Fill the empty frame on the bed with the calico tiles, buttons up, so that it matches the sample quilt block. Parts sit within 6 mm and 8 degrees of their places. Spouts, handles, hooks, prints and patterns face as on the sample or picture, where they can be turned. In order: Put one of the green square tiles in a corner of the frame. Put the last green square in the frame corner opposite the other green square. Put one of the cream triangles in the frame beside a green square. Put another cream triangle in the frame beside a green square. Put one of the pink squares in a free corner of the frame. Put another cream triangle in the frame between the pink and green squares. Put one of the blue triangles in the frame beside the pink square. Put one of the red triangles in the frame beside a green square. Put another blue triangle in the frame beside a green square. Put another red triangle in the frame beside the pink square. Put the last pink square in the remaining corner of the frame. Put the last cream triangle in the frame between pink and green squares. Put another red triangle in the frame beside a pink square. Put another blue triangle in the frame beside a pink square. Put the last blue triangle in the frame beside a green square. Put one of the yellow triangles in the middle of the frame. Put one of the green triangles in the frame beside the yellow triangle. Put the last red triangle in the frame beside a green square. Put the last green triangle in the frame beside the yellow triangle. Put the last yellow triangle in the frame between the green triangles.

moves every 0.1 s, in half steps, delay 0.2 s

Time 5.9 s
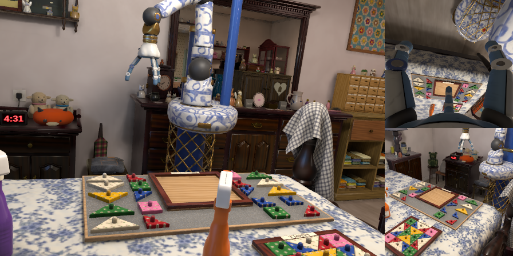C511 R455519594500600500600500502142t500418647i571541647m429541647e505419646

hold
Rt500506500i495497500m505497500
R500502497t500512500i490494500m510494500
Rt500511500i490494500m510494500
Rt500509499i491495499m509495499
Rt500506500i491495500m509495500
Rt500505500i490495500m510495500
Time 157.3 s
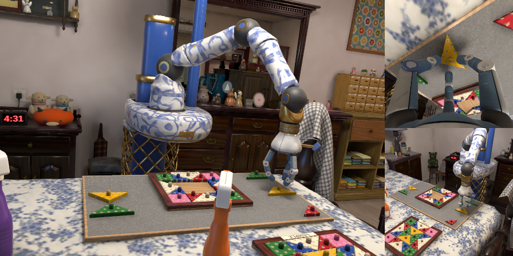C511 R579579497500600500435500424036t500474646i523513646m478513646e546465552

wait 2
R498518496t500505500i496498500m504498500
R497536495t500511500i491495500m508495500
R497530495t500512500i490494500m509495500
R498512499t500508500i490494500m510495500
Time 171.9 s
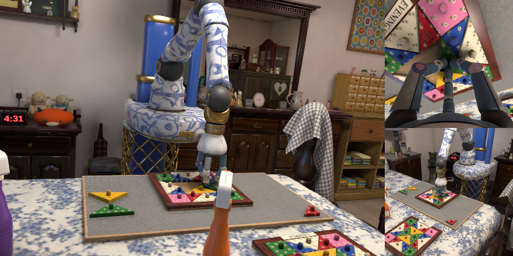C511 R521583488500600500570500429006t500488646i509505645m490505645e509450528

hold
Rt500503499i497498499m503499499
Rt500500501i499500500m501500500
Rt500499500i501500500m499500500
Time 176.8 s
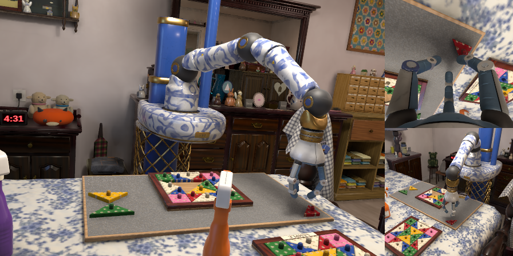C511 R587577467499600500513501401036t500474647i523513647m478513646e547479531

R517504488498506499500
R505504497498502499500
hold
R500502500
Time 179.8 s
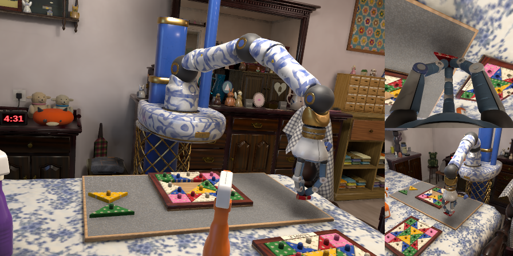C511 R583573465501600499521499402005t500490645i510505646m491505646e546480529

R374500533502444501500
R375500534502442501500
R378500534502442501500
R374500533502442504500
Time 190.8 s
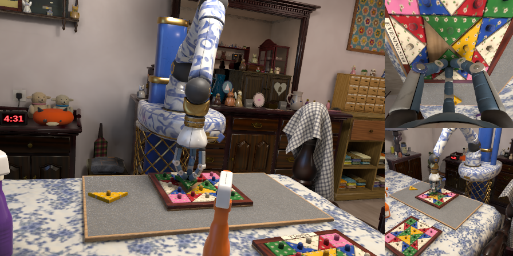C511 R506578483500600500484499401006t500489646i510506645m491505646e512448529

hold
hold
R501502498500504500500
R504506498500510500500
R504510498500510500500
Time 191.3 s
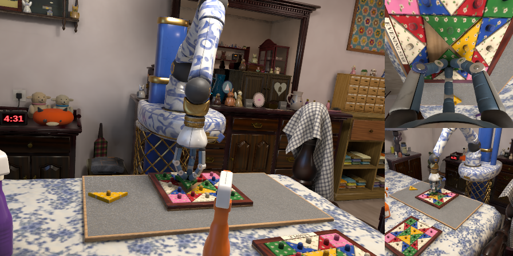C511 R506578483500600499483499401006t500489646i510506645m491505646e512448529

R503512500500506500500
R500512500
R499512502
R497510500
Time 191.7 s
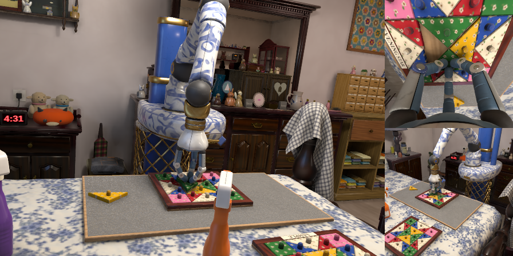C511 R507580483500600500478500402006t500489646i510506645m491505646e513450528

R496506499
R495504496
R494504498
R496502499
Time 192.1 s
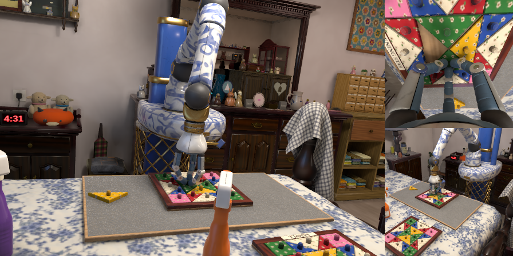C511 R506582483500600500478500402006t500489646i510506645m491505646e513451527

hold
hold
Rt500504498i496498498m504497498
Rt500501500i499499500m501499500
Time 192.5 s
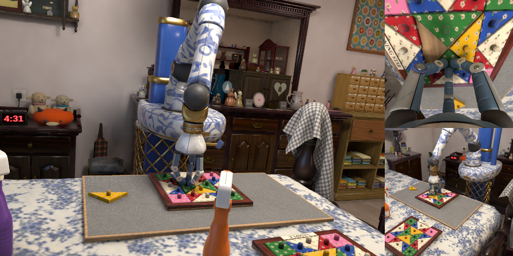C511 R506583482500600500478500402006t500489646i510506645m491505646e512451527

Rt500499500i501500500m499500500
Rt500498500i501501500m499501500
Rt500498499i502501499m498501499
Rt500498500i502501500m498501500
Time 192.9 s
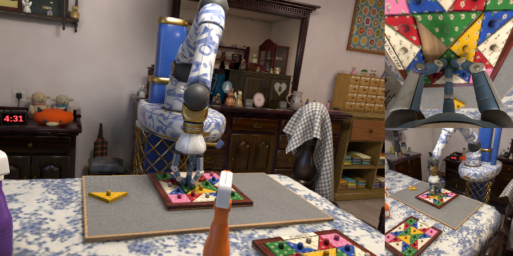C511 R506583482500600500478500402009t500487646i511506646m490505646e512451527

Rt500493500i506504500m493504500
Rt500489501i510506501m489506501
Rt500490501m490506501
hold
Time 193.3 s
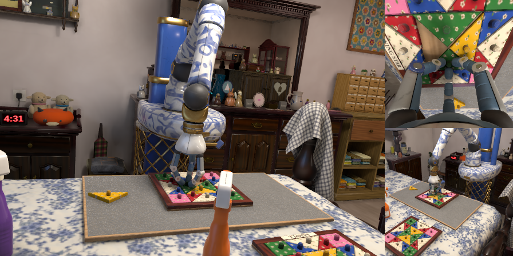C511 R505583482500600500478500402018t500482646i515508646m486508646e512451527

hold
hold
R500496500
R500484500
R498472499
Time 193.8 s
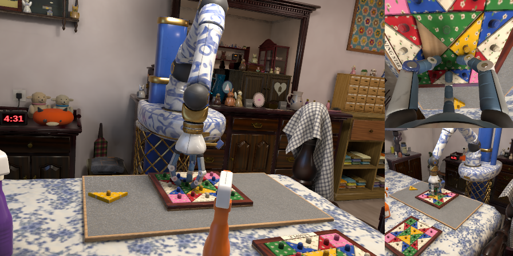C511 R506583482500600500478500402035t500474647i522513646m478513647e512451527

R494464498500498500500
R484466492500496500500
R461476481500490500500
R437488469500484500500
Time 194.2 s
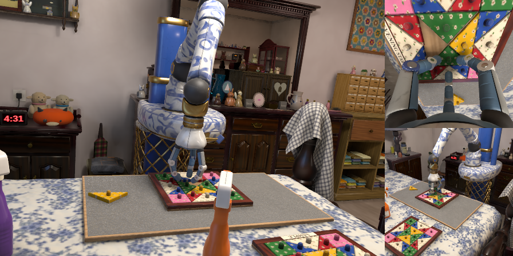C511 R505578482500600499478499402035t500474647i522513646m478513647e512448529

R414496457502476501500
R400500448502472501500
R393500445500470500500
R391500446500470500500
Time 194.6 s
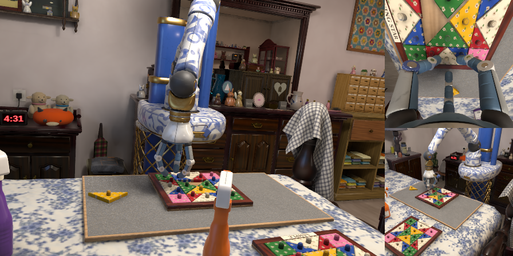C511 R493574476500600500490500401035t500474647i522513646m478513647e504449527

R394498446500470500500
R399500447499472502500
R411504454499476502500
R429510464499480502500
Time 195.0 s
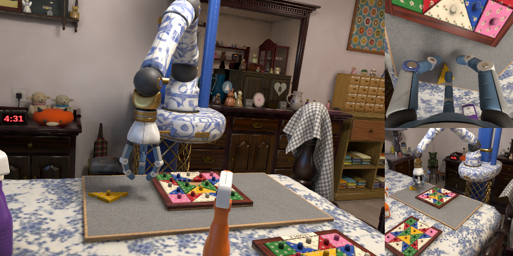C511 R471574464500600501512501401035t500474647i522513646m478513647e489456521

R452516476499486502500
R472520484497492500500
R488514493
R496508499
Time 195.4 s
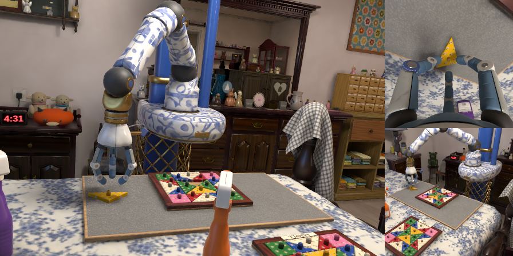C511 R455576457500600501526501404035t500474647i522513646m478513647e479464517

R500502500500500500500
R500502500
hold
hold
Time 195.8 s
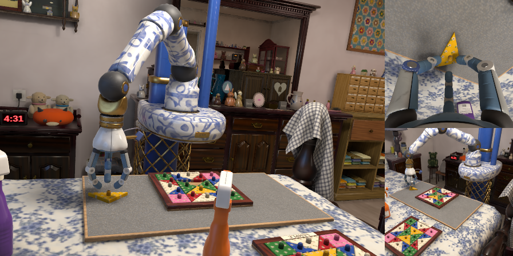C511 R453578456500600500528500404035t500474647i522513646m478513647e477466516

hold
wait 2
R504518501t500505500i497498500m504498500
R510534500t500511500i492496500m509495500
R508530499t500513500i490494501m511494500
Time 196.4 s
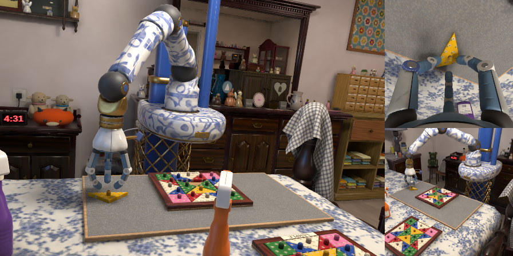C511 R453579456500600500528500404035t500475647i522513646m478513647e477467516

R503512500t500506499i490494500m510495499
Rt500505499i495497499m506497499
Rt500503499i497498498
Rt500506498i495497497m505497497
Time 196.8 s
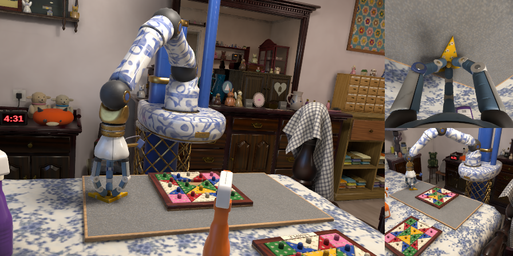C511 R455584456500600500528500404012t500486647i512507647m488507647e477469514

Rt500507497i493496496m507496496
R500490500
R502478501
R506468505
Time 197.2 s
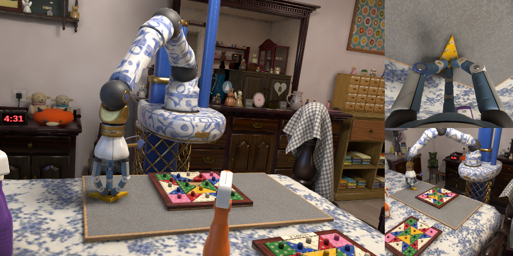C511 R455584456500600500528500404006t500490646i510506646m491506646e477469514

R515462510
R535460524e533454520
R559460539500498500500e545442527
R588474557
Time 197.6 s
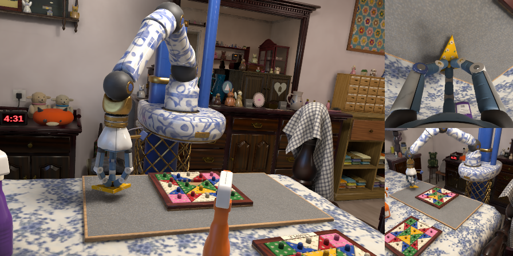C511 R457577457500600500528499404006t500490646i510506645m491506646e479465516

R607490568502498501500
R615500575503496500500
R615500575501496498500
R615500575
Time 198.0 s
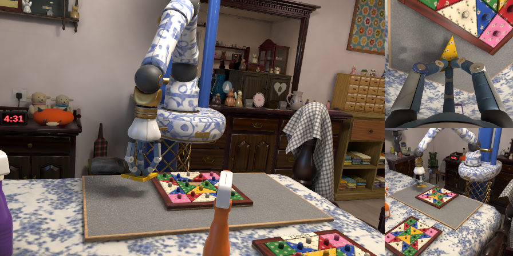C511 R476573469499600499529499404006t500490646i510506645m491506646e490452523

R615500572501498498500
R601504563503496500500
R582510552
R557520537
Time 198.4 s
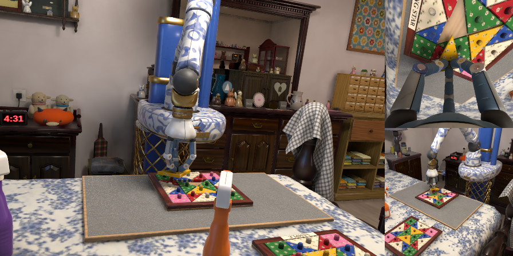C511 R500573485500600499531499405006t500490646i510506645m491506646e502444531

R535526524
R517520511
R506510502
R500504500
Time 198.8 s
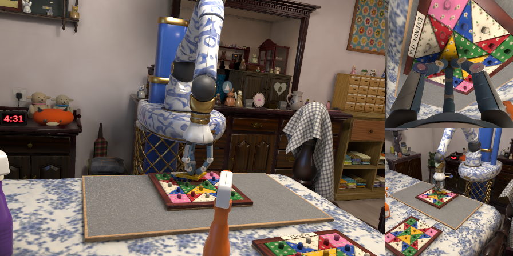C511 R510577492500600500532500405006t500490646i510506645m491506646e510444533

hold
hold
R500500500
hold
hold
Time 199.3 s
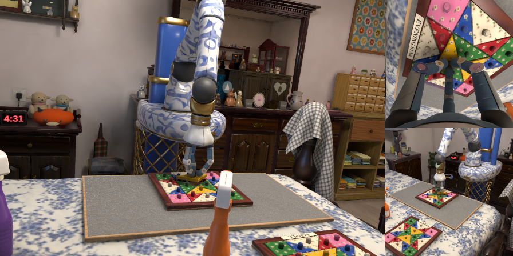C511 R511578492500600500532500405006t500490646i510506645m491506646e510444532

hold
R498502499498502499500
R498506499498506499500
R498510499500506500500
R500512500
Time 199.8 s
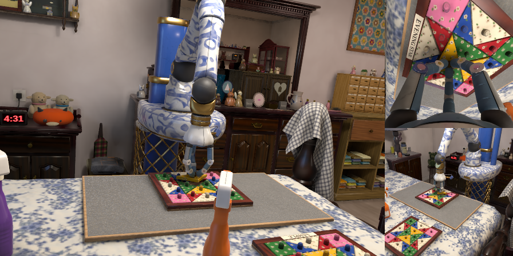C511 R511578492500600500532500405006t500490646i510506645m491506646e510445532

R500512500
R499512502
R499510502
R500506503
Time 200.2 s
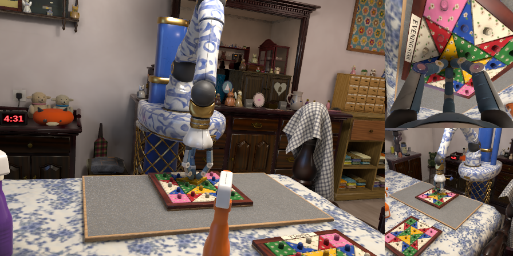C511 R511581492500600500529500404006t500490646i510506645m491506646e510446531

R502504501
Ri493497497
R499502502500498500500
R499500502
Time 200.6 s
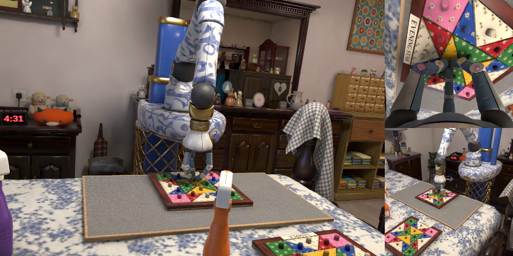C511 R511582492500600500529500404006t500490646i510506645m491506646e510447530

hold
hold
Ri495497497m505497497
Rt500502499i498499499m502499499
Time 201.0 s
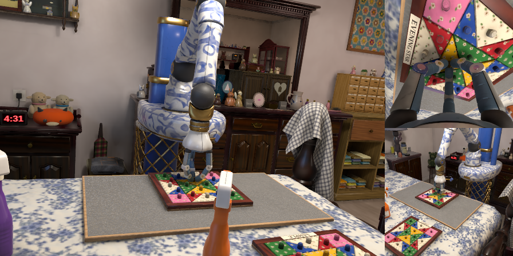C511 R510583493500600500530500405006t500490646i510506646m491506646e510447530

Rt500499500i501500500m499500500
Ri501501500m499500500
Rt500498500i501501500m498501500
Rt500498500i502501500m498501500
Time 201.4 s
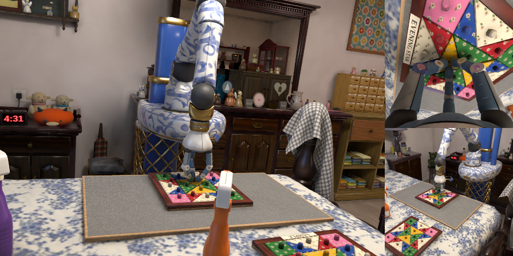C511 R510582493500600500530500405008t500489646i511507646m490507646e510447530

Rt500495500i504502500m496502500
Rt500489500i509505500m491505500
Rt500488500i509505500m490505500
Ri507504501m492504501
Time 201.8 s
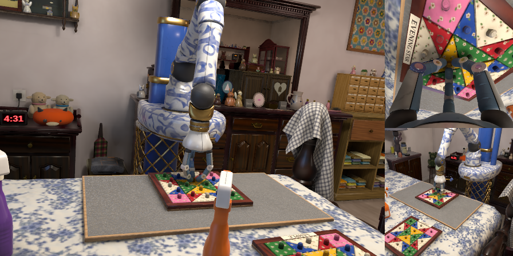C511 R510582493500600500530500405015t500485646i514508646m487508646e510447530

Rt500496501i504502501
hold
hold
R500490500
R500476500
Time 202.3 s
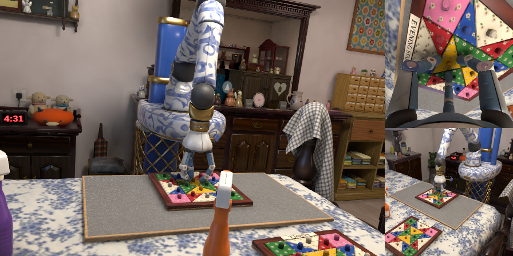C511 R510582493500600500530500405035t500474647i522513647m478513647e510447530

R499458504
R498444509
R496436523
R496434539
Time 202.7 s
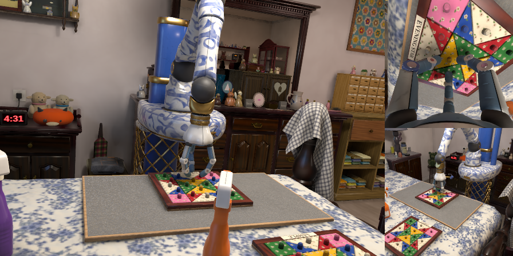C511 R510576493500600500530500405035t500474647i522513647m478513647e510444533

R496436554
R493440562
R493450562
R494460557
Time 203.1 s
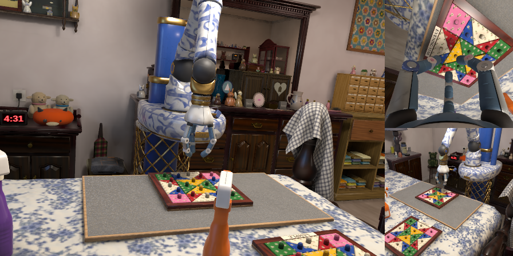C511 R509563502500600499530499405035t500474647i522513647m478513647e508433545

R496474546
R497486529
R498494514
hold
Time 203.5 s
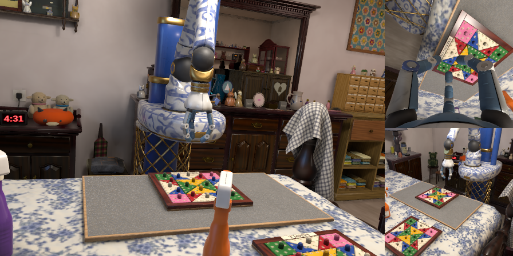C511 R508555513500600499530499405035t500474647i522513647m478513647e504426559

hold
hold
hold
hold
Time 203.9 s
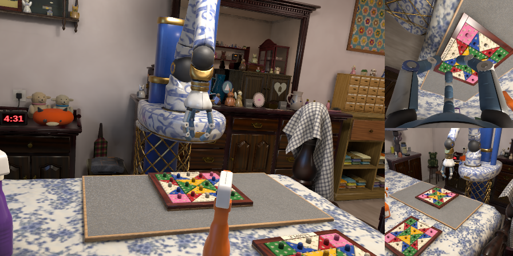C511 R508555514500600500530500405035t500474647i522513647m478513647e504425560

hold
hold
hold
hold
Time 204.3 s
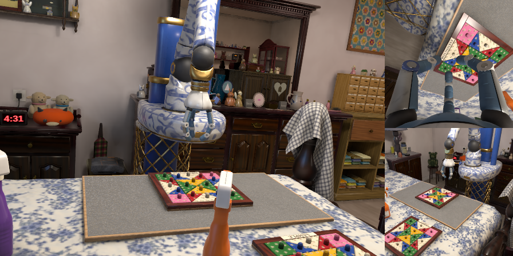C511 R508555514500600500530500405035t500474647i522513647m478513647e504425560

hold
hold
hold
hold
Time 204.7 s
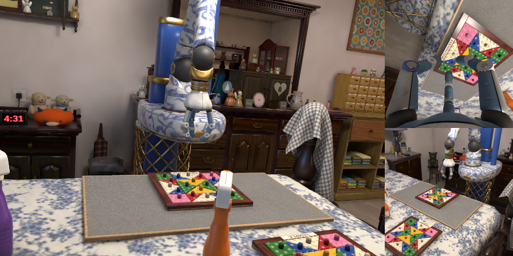C511 R508555514500600500530500405035t500474647i522513647m478513647e504425560

done
